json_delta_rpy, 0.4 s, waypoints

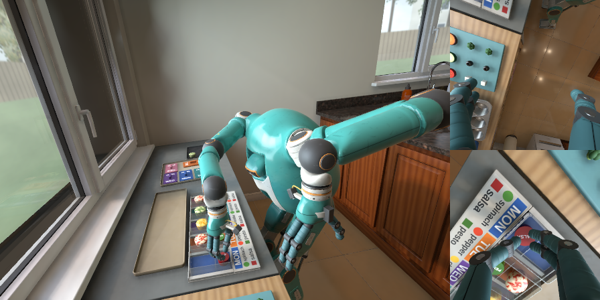R 417 259 53, 0 2 -100, 83 55 1, 12, tips 0 -15 146, 12 14 147, -12 15 147. L 252 483 192, -1 2 -100, -100 -5 1, 126, tips 0 83 141, 12 -82 142, -12 -82 142. Base. Camera 558 800 604, -30 -89 -34, -93 35 -9

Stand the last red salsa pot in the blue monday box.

{"right": {"position": {"x": -1.2, "y": 2.6, "z": -6.0}, "rotation": {"roll": 0.5, "pitch": -0.2, "yaw": 0.1}, "grip": 0.09, "thumb": {"thumb_x": 0.0, "thumb_y": -0.3, "thumb_z": -0.4}, "index": {"index_x": 0.0, "index_y": 0.1, "index_z": 0.4}, "middle": {"middle_x": 0.0, "middle_y": 0.5, "middle_z": 0.0}}, "left": {"position": {"x": -0.6, "y": -0.9, "z": 0.4}, "rotation": {"roll": -0.3, "pitch": 0.0, "yaw": -0.2}, "thumb": {"thumb_x": 0.0, "thumb_y": 0.5, "thumb_z": 0.5}, "index": {"index_x": 0.0, "index_y": -0.6, "index_z": -0.2}, "middle": {"middle_x": 0.0, "middle_y": -0.8, "middle_z": -0.2}}, "base": {"forward": 0.0, "left": -0.4, "turn_left": 0.0}}
